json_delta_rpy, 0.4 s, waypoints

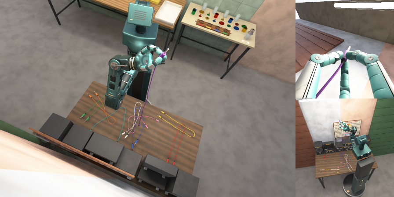R 389 121 950, 32 54 78, 31 -84 46, 8, tips 0 -12 151, 10 6 150, -12 7 152. Base. Camera 804 85 1374, -48 3 -88, -14 98 11

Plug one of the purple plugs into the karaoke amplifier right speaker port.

{"arm": {"position": {"x": -0.1, "y": 0.0, "z": 0.1}, "grip": 0.00, "thumb": {"thumb_x": 1.0, "thumb_y": 12.5, "thumb_z": -6.3}, "index": {"index_x": -20.0, "index_y": -10.0, "index_z": -14.5}, "middle": {"middle_x": 21.0, "middle_y": -6.5, "middle_z": -12.0}}, "base": {"forward": 0.1, "left": 0.0, "turn_left": 0.0}}
